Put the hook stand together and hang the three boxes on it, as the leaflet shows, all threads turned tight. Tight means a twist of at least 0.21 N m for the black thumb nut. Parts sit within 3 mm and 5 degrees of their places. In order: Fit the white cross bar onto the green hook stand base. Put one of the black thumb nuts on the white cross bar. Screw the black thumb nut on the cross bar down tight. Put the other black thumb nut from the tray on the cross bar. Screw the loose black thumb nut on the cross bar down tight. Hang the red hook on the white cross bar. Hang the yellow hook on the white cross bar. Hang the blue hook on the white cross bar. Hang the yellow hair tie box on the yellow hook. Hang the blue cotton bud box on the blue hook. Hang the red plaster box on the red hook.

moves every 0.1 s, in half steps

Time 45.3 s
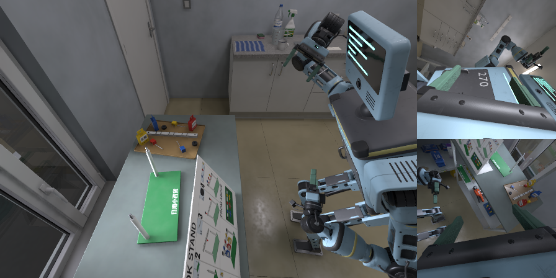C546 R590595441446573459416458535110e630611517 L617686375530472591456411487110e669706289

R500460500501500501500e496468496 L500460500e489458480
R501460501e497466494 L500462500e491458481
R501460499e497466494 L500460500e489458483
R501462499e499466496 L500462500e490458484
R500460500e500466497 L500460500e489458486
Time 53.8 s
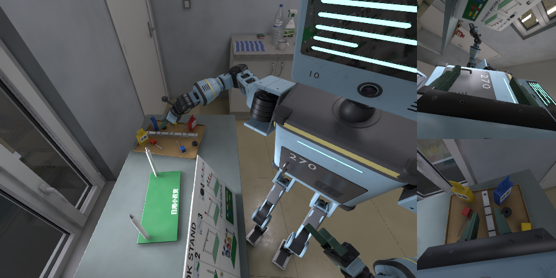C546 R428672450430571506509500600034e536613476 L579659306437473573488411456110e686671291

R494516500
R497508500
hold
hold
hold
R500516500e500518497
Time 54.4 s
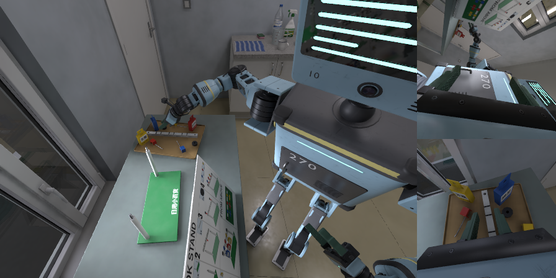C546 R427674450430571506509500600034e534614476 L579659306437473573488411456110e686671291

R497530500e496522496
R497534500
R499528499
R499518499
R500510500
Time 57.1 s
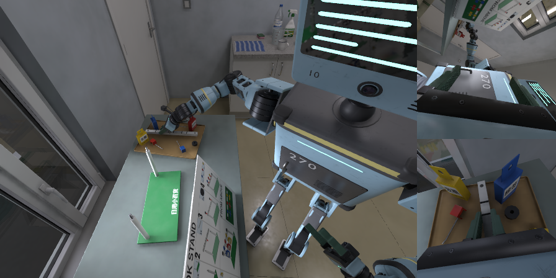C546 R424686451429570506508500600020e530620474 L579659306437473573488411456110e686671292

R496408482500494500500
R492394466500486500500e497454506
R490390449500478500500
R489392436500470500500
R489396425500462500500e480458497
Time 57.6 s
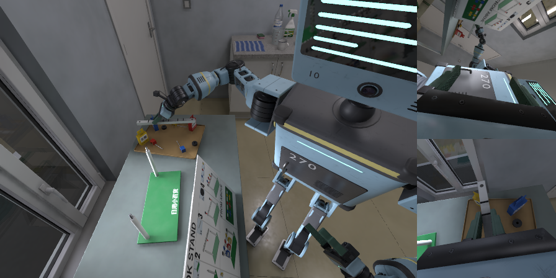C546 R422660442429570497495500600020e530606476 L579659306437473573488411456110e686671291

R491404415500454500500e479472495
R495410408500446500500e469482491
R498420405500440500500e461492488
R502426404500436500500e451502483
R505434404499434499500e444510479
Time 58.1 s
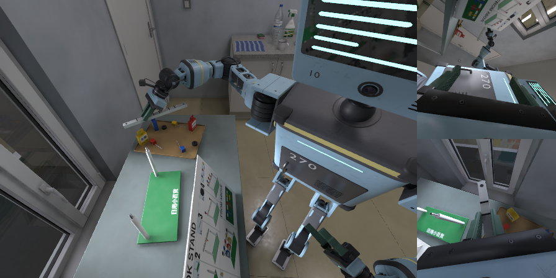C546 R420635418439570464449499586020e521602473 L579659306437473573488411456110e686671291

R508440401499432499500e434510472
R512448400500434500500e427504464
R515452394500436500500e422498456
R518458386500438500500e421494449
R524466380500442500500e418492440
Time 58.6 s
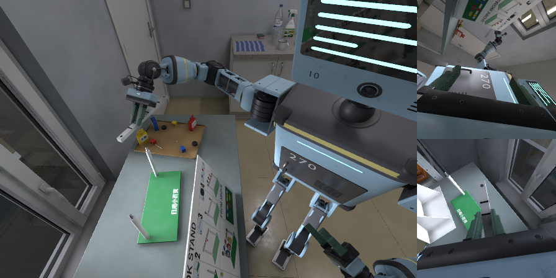C546 R423619390471570435408500540020e500602462 L579659306437473573488411456110e686671291

R528474379500450500500e426490437
R530484380500458500500
R533498381500466500500
R535504383500474500500
R535516392500484500500
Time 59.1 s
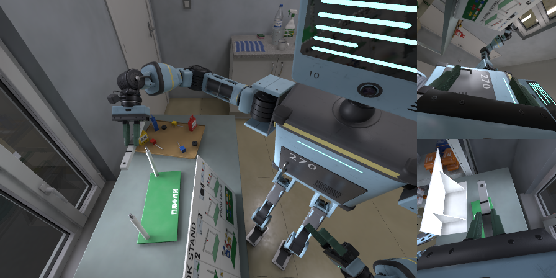C546 R432615353502570429400500497020e483600445 L579659306437473573488411456110e686671291

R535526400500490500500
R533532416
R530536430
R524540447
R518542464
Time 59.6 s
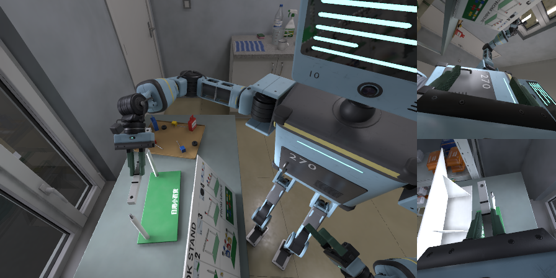C546 R441624332505570429400500493020e477601436 L579659306437473573488411456110e686671291

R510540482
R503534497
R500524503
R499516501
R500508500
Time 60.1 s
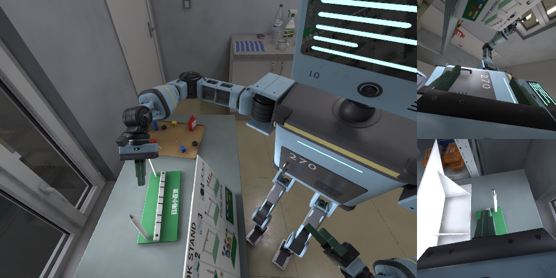C546 R442632329505570429400500493000e477602436 L579659306437473573488411456110e686671291

hold
hold
hold
R499514499
R496534496500500500515
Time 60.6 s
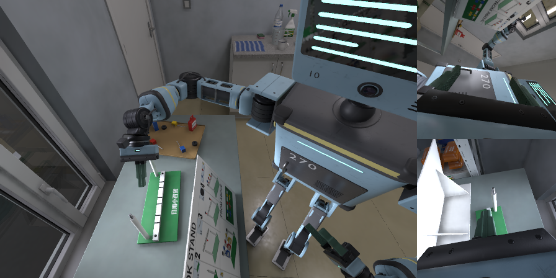C546 R442635329505570429400500493000e477602436 L579659306437473573488411456110e686671291

R497566497508500500500
R500592500518500502528
R506600506532500502500
R511596512544498502500
R510590510545498504500
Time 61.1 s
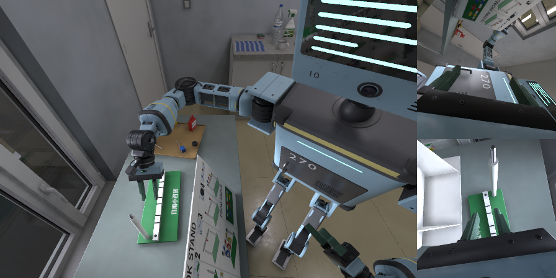C546 R444659330504587451400500492034e473606429 L579659306437473573488411456110e686671291

R508588506540500504500
R504578499525500503500e485510459
R502568493513500502500
R500554492
R502544493
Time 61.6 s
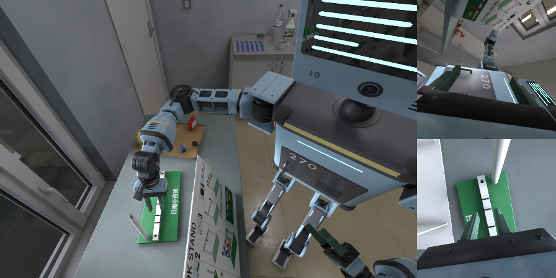C546 R444678330503594466400500492034e470610419 L579659306437473573488411456110e686671291

R500526494
R500516497
hold
R500502500
hold
hold
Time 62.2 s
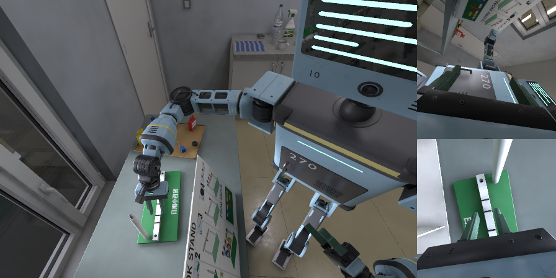C546 R444681329503594466400500492034e470611418 L579659306437473573488411456110e686671291

R499514501
R496528501
R497532500
R500526497
R500518497
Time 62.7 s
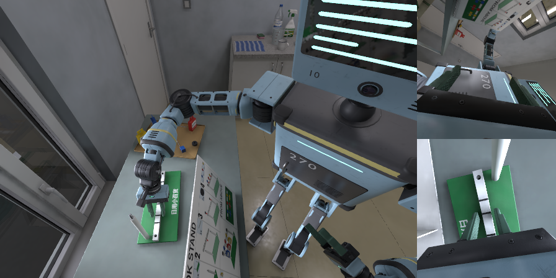C546 R444688329503594466400500492034e469613417 L579659306437473573488411456110e686671291

R499512499
hold
hold
R500500500500500500466
hold
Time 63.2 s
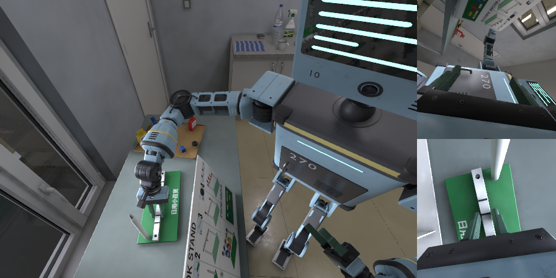C546 R444689329503594466400500492021e469614416 L579659306437473573488411456110e686671291

hold
hold
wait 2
R501476499
R503452497
R507432490
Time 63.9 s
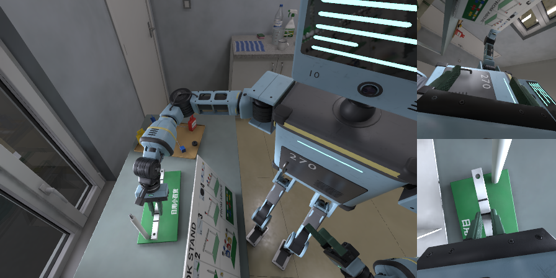C546 R444684328503594466400500492020e469612417 L579659306437473573488411456110e686671291

R515422481
R519406468e493468487
R522398465
R512390475
R499390490501502499500
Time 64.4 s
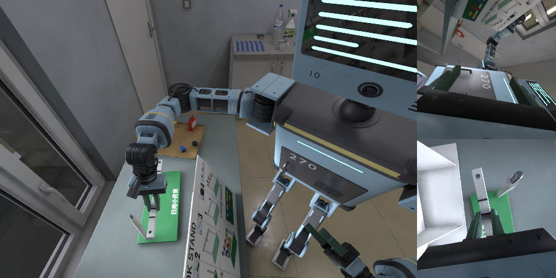C546 R448655321503594466400500492020e468605414 L579659306437473573488411456110e686671291

R490396504
R484406512
R478418518
R478430521
R481448518
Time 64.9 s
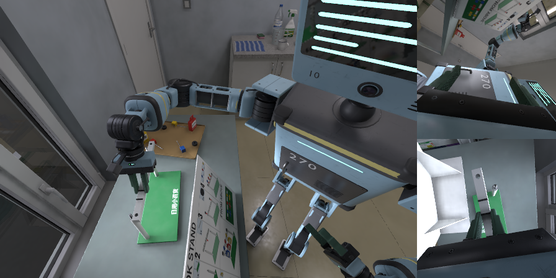C546 R444634325503594466400500493020e468598414 L579659306437473573488411456110e686671291

R484466515
R490496510e503492509
R496520504
R500522500
R500514500
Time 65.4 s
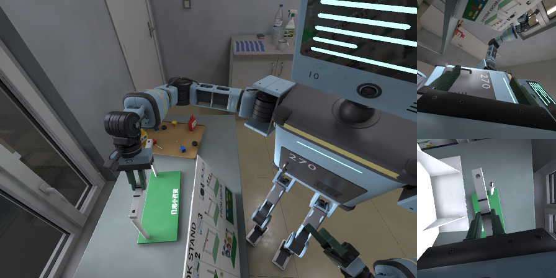C546 R441633327503594466400500493020e468597415 L579659306437473573488411456110e686671291

hold
hold
hold
R489504505500502500500
R477508508
R474508508
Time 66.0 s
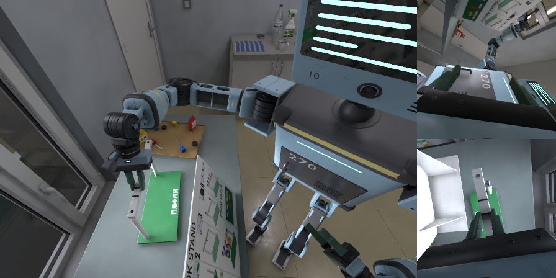C546 R440634327503594466400500493020e468598415 L579659306437473573488411456110e686671291

R479506507
R486504505
R491504503
R496506501
R500510500
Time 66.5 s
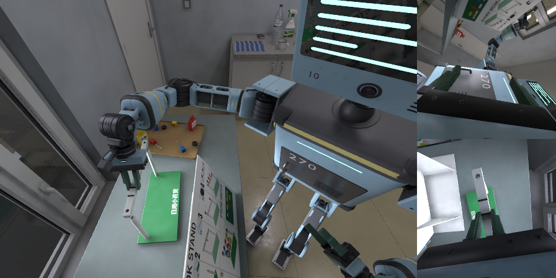C546 R435636329502594466400500493020e468598415 L579659306437473573488411456110e686671291

R500510500
R500510500
R500510500
R501508501
R501504501
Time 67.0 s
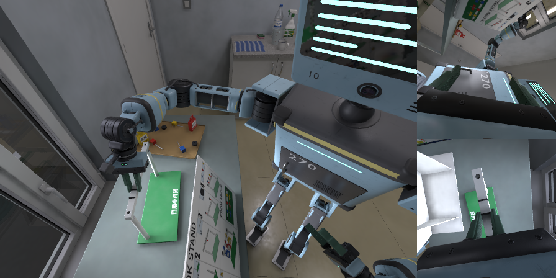C546 R435639329502594466400500493020e468599415 L579659306437473573488411456110e686671291

hold
R500500500
hold
R500502500
R500510500
R500518500
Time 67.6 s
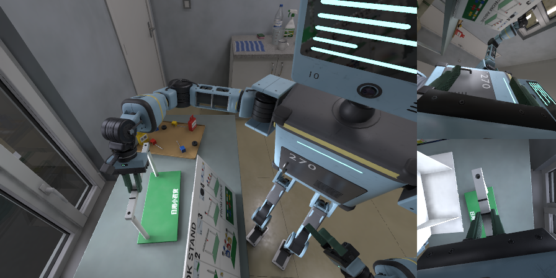C546 R435640329502594466400500493020e468600416 L579659306437473573488411456110e686671291

R500520500
R500516500
R500510500
R501508501
hold
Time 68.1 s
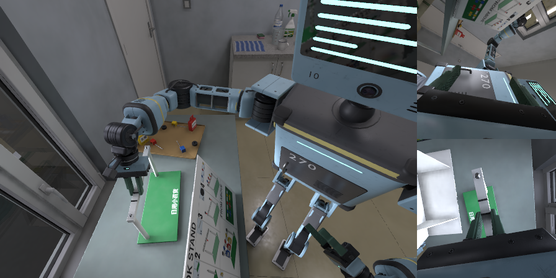C546 R435644329502594466400500493020e468601416 L579659306437473573488411456110e686671291

hold
R500502500
hold
R500502500500500500512
hold
R501498501
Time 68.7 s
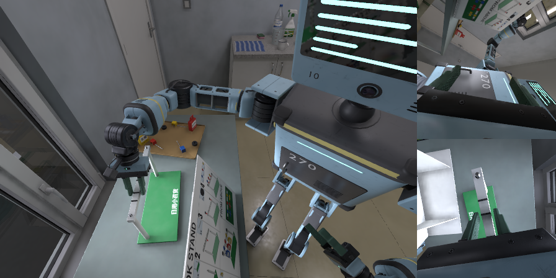C546 R435645329502594466400500493032e468601416 L579659306437473573488411456110e686671291

hold
hold
hold
R498476504
R502454514
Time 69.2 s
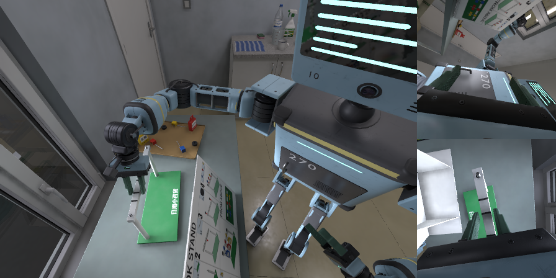C546 R435642329502594466400500493032e469601416 L579659306437473573488411456110e686671291

R517454544
R535468577500498500500
R546482600503490500500
R551494612506482500503
R552504616508472500500
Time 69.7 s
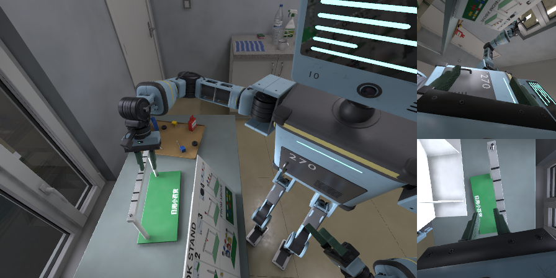C546 R445634350504595468401500487032e476600435 L579659306437473573488411456110e686671291

R551512617511462503506
R551518617514450503500
R550524619517440506504
R547532616518434508500e558512564
R544538616518430510504
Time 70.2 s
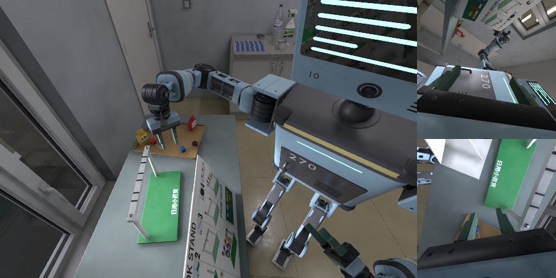C546 R458640382510598484419499442042e492602456 L579659306437473573488411456110e686671291

R540544614517430512500
R538550613514434512500
R537556608511444512500e598508559
R534562603508454512500e605510552
R530566595505464509500e599506541
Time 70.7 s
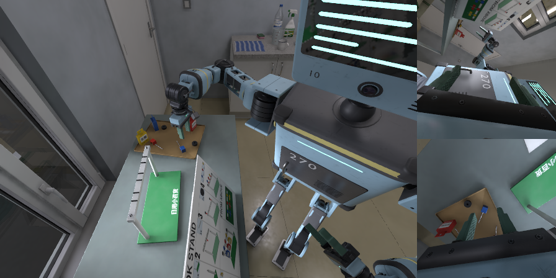C546 R468653409504600498459499409046e517604472 L579659306438473573488411456110e686671291

R529570588503472506500e591504529
R522570573501484504500e574504520
R520572558501492501500e555508511
R512568536e525506503
R505564517e506508500
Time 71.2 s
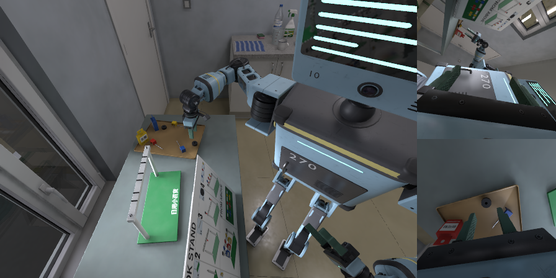C546 R475674430500600499476499403046e535606477 L579659306437473573488411456110e686671291

R500554506e492508497
R499542501e493508498
R499528499
R499518499
R500508500
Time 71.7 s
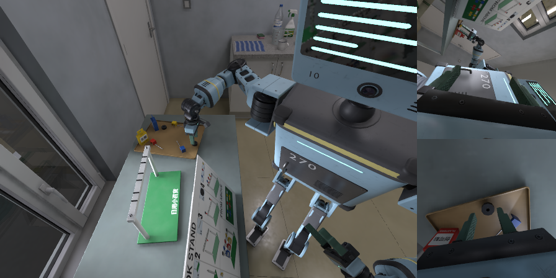C546 R475684430500600499476499403046e534607476 L579659306437473573488411456110e686671291

hold
hold
R502512496
R502526490501498499500
R500528492
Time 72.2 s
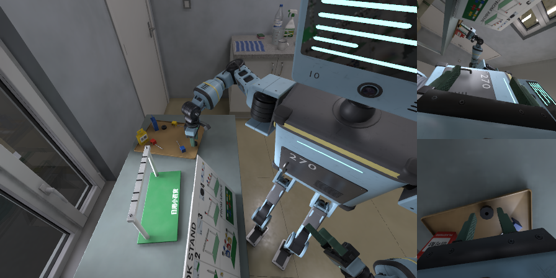C546 R475688429500600500477500403046e532607476 L579659306437473573488411456110e686671291

R499524499e493510498
R500516500
R500510500
hold
hold
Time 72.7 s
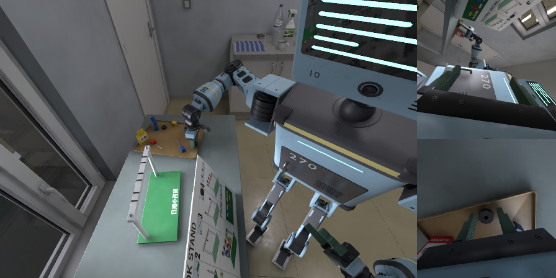C546 R475692429500600500477500403046e530609476 L579659306437473573488411456110e686671292

R500500500501500501460
R500500500500500500460
R501500499500500500460
R500500500500500500468
hold
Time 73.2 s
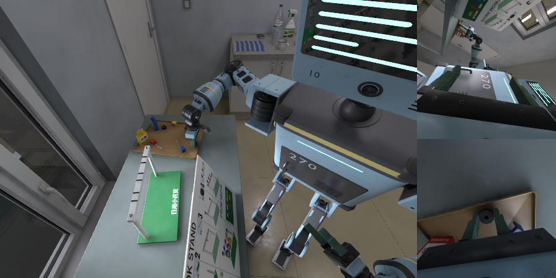C546 R475692429500600500477500403031e530609476 L579659306437473573488411456110e686671291

hold
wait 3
R500478500
R500454497e515494505
R500436483e507494502
R497428462e487492498
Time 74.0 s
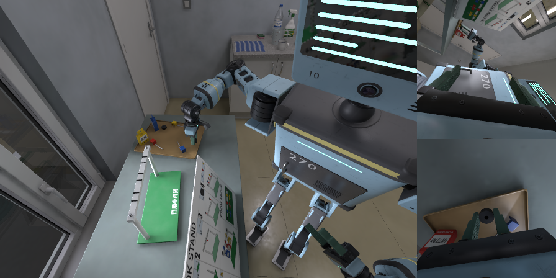C546 R475685429500600500477500403031e532608476 L579659306437473573488411456110e686671291

R489426436500494500500e458490491
R479430417500488500500e433498481
R470434410500482500500e413500470
R461436410499476499500e403496460
R453436413499470499500e401492451
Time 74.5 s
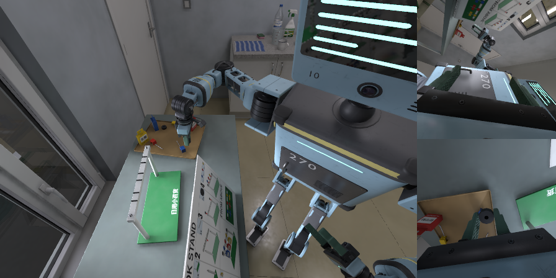C546 R469664407500600500490500400031e513606470 L579659306437473573488411456110e686671291

R447436418500464500500e405492444
R438434424500458500500
R434436431500458500500
R429432438500462500500
R428434447500466500500
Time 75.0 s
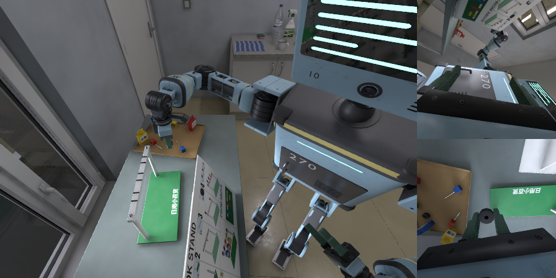C546 R453647388500600500524500403031e489602453 L579659306437473573488411456110e686671291

R427438456500474500500
R431444466500482500500
R436450473500488500500
R444458482500492500500
R454470489
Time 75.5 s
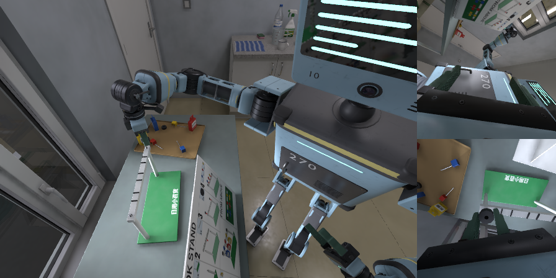C546 R433630378501600500543500410031e477598436 L579659306437473573488411456110e686671291

R465484492
R480506497
R493522498
R499522501
R501514501
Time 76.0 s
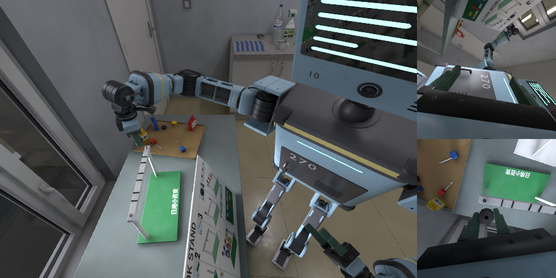C546 R428631377500600501543500410031e475598433 L579659306437473573488411456110e686671291

R500508500
hold
hold
hold
R508506503
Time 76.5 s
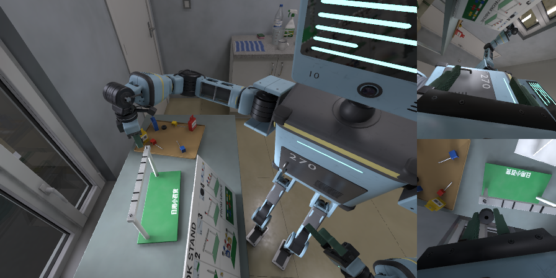C546 R428633377500600501543500410031e475598433 L579659306437473573488411456110e686671291

R515514507
R517516509499498501500
R514514509
R510510504500500500500
R506508503
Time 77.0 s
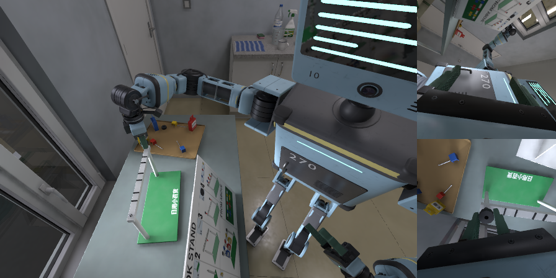C546 R432636378500600500544500410031e478600437 L579659306437473573488411456110e686671291

R501508501
R500510500
R500510500
R500510500
R500512500
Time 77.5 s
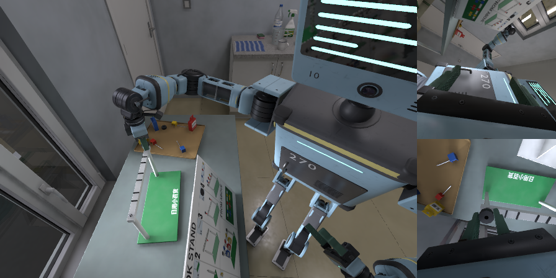C546 R432639378500600500544500410031e478600438 L579659306437473573488411456110e686671291

R500510500
R500506500
hold
hold
R500502500500514500500
R500504500500532500500
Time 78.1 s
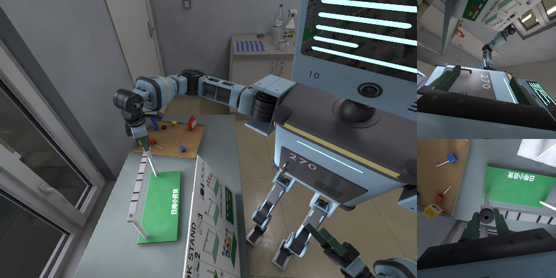C546 R432640379500600500540500408031e478600438 L579659306437473573488411456110e686671291

R499504499499558501500
R499504499499584501500
R499504499499604501500
R499504499499614501500e500496503
R499504499499618501500
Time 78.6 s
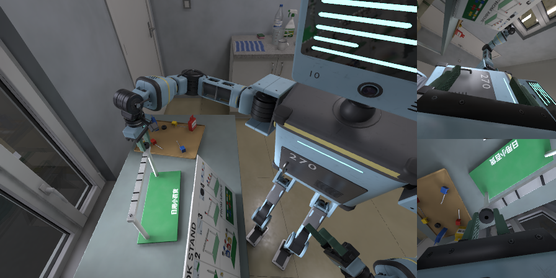C546 R432640378500600500462500408031e478600438 L579659306437473573488411456110e686671291

R499504499499618501500
R499502499499618501500
R497502497499616501500
R497502497497618503500
R497502497497618503500
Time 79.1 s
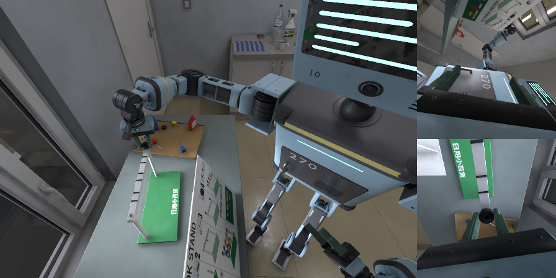C546 R432640378501600501402501482031e478600438 L579659306437473573488411456110e686671292

R497502497499616501500
R496502498500616503500e501494501 Le500502500
R496502498500616503500
R496502498500618503500
R497502500500618503500
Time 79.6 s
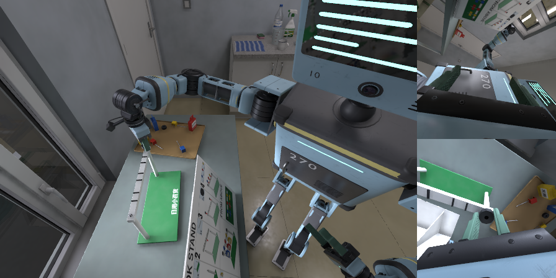C546 R432640378501600500448500586031e478600438 L579659306437473573488411456110e686671292

R497502500500618503500
R497502500500618503500
R497502500500618503500
R497502500500618503500
R497502500501618501500
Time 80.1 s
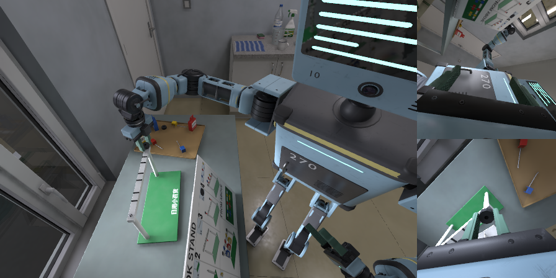C546 R432640379500600500544500590031e478600438 L579659306437473573488411456110e686671292

R497502500500616500500
R497502500499616501500
R499502501500618503500
R499502501499610501500e500496503
R499498501499568501500
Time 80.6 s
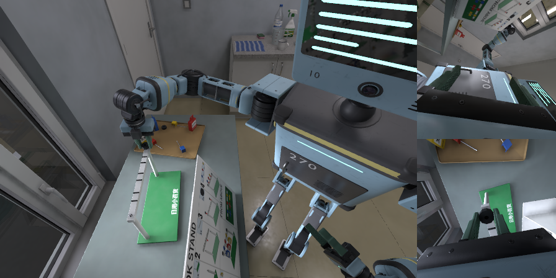C546 R432640379500600500600500502031e478600438 L579659306437473573488411456110e686671292

R497496500
R497494500
hold
hold
R500496500501500501510
R500500500501496501508
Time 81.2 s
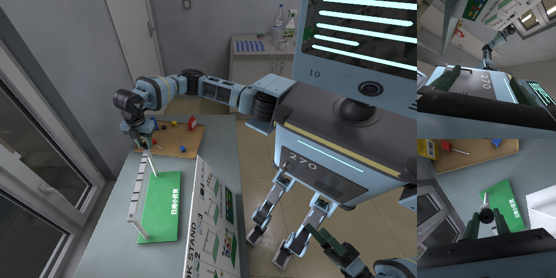C546 R432640379500600500598500482039e478600438 L579659306437473573488411456110e686671292

R501502499500476500500
R500502500500454500500
R499500499500422500500
R499500499500396500500
R500500500500386500500
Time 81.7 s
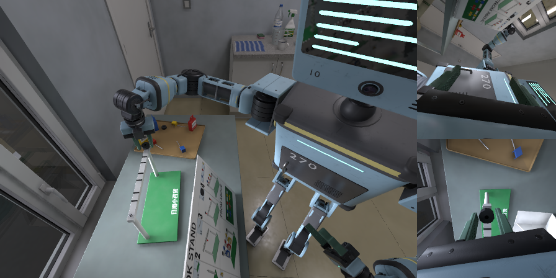C546 R432640378500600500593500537039e478600438 L579659306437473573488411456110e686671292

R500500500500384500500
R500500500501384499500
R500500500501382499500
R500500500500382500500
R500500500500384500500
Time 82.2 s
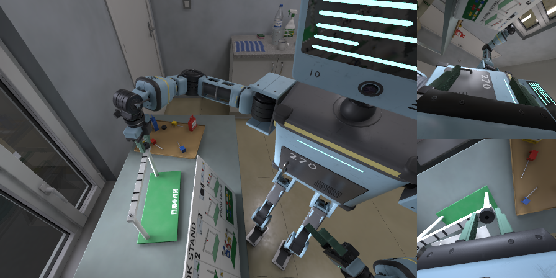C546 R432640378500600500519500598039e478600438 L579659306437473573488411456110e686671292

R501500501500384500500
R500500500500382500500
R500500500503384500500
R500500500503384500500e499496501
R500500500500384500500
